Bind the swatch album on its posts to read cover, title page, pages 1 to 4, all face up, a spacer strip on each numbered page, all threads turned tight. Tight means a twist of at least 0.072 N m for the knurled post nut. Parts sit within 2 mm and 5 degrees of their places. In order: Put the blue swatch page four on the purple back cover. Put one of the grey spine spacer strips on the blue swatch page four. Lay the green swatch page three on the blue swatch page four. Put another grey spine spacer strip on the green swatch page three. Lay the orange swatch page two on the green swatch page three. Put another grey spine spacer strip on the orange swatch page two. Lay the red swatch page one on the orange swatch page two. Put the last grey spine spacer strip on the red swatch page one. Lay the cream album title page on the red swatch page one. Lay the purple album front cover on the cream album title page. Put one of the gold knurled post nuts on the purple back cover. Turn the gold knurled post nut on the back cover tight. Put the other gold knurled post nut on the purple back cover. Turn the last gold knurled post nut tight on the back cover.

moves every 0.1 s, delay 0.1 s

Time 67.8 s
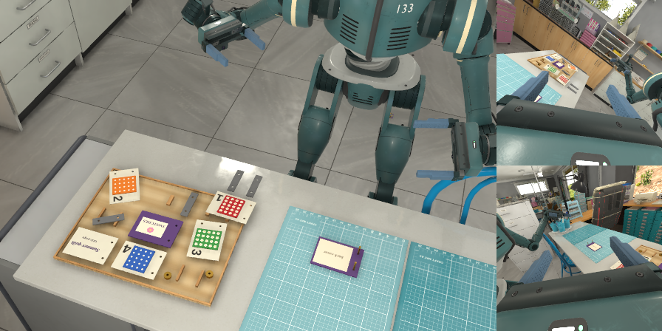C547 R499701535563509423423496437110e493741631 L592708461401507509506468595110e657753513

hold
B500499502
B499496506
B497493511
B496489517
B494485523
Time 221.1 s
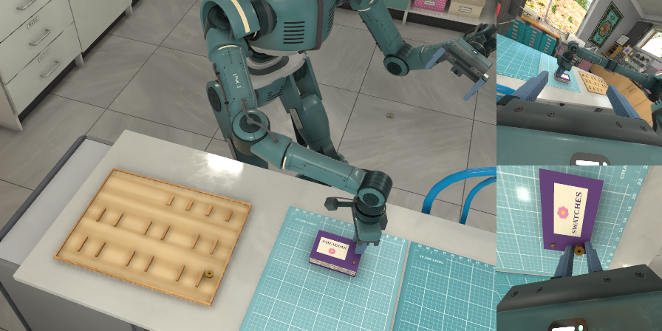C547 R569771439500600499488501599023e502710474 L623708519435507424427468560110e619753602

R500499500500447499500
R500499500500448499500
R500500500501448500500
R500500500501447500500
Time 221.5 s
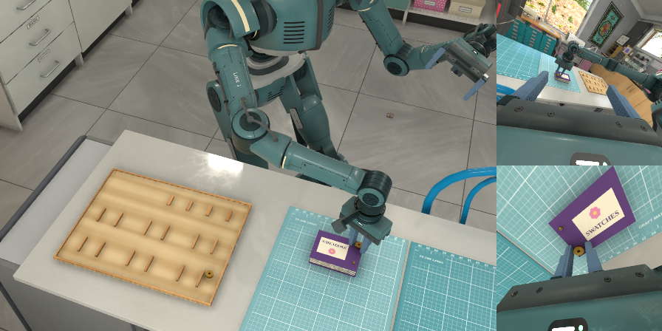C547 R568771439500600499422501562023e501709474 L623708519435507424427468560110e619753602

R500500500500447500500
R500500500500447499500
R500500500501447499500
R500500500501447500500
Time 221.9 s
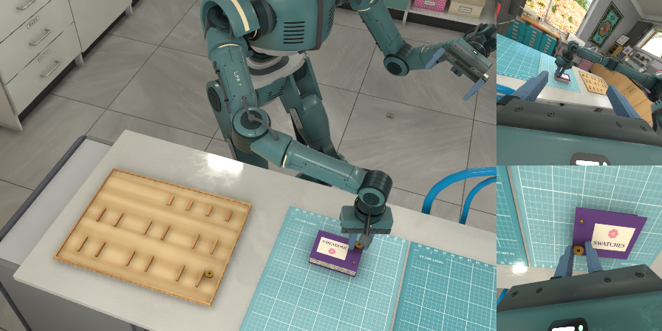C547 R569771439500600499402500480023e501707474 L623708519435507424427468560110e619753602

R500500499500447500500
R500500500500447500500
R500500500501447500500
R500500500501447500500
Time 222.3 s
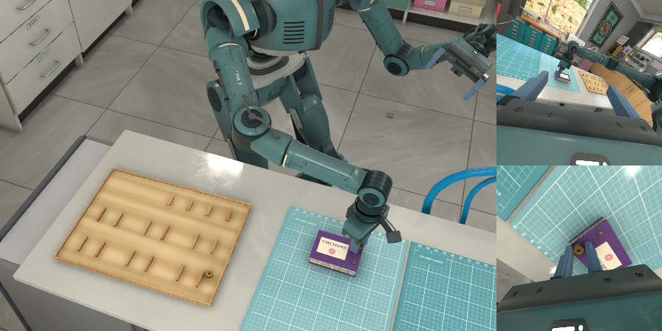C547 R568771439500600499444499417023e502706473 L623708519435507424427468560110e619753602

R500500500501446499500
R500500500501447499500
R500500500500447500500
R500500500500447500500
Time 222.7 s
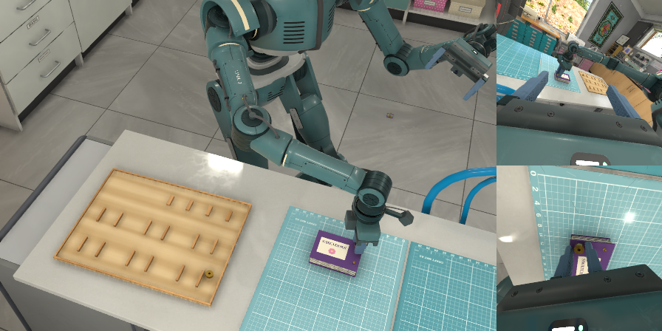C547 R568771439500600500509500400023e502706473 L623708519435507424427468560110e619753602

R500499500501447500500
R500499500501447500500
R501500500501447499500
R500500500501447499500
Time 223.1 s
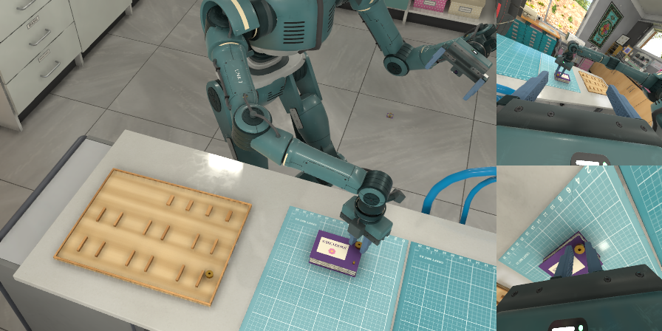C547 R569770439500600499577500436023e502705473 L623708519435507424427468560110e619753602

R499500499500447500500
R500500500500446500500
R500500500501447500500
R500500500501447500500
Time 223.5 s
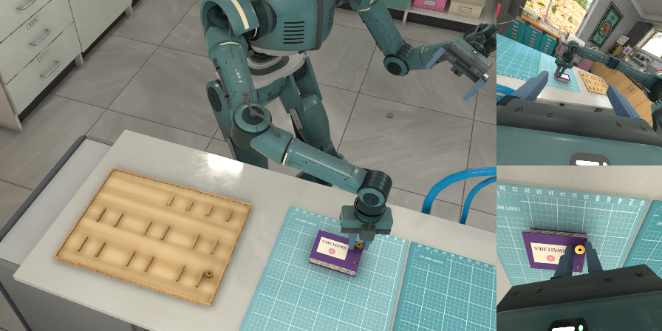C547 R568770439500600499600500508023e502704473 L623708519435507424427468560110e619753602

R500500500500447500500
R500500500500450500500
R500500500500469500500
hold
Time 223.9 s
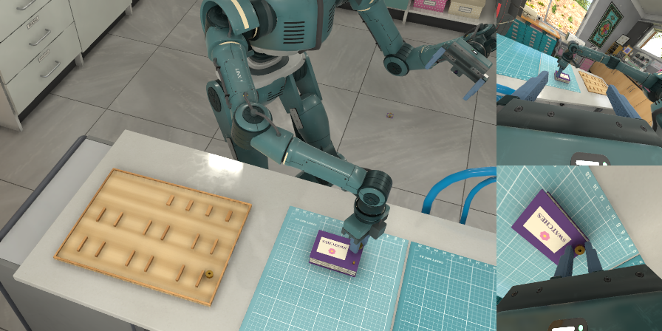C547 R568770439500600499567501575023e502704473 L623708519435507424427468560110e619753602

R500500500500498500500
R500500500500500500486
hold
hold
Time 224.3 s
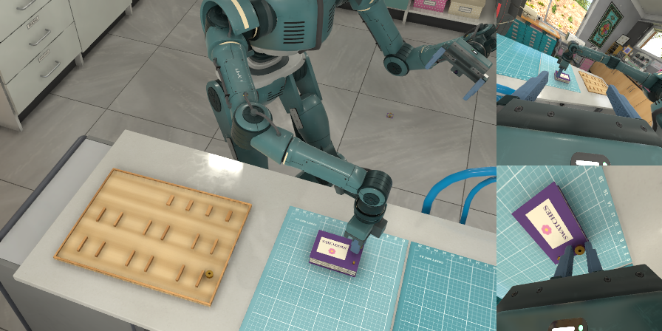C547 R568771439500600499558501581021e502704473 L623708519435507424427468560110e619753602

hold
R500500500500504500500
R500500500500523500493
R500501500500543500500
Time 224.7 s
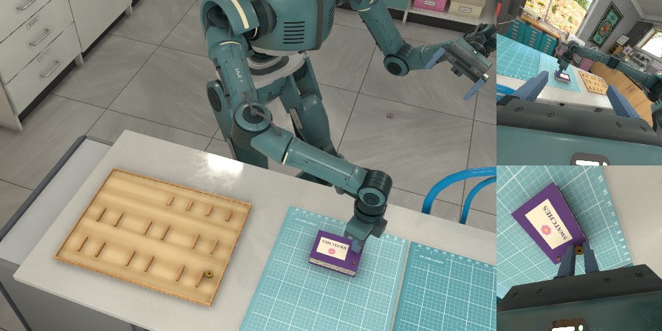C547 R569771439500600499563501578016e502704473 L623708519435507424427468560110e619753602

R500501500500554500500
R500501500499556500500
R500501499499555500500
R499501499500553500500
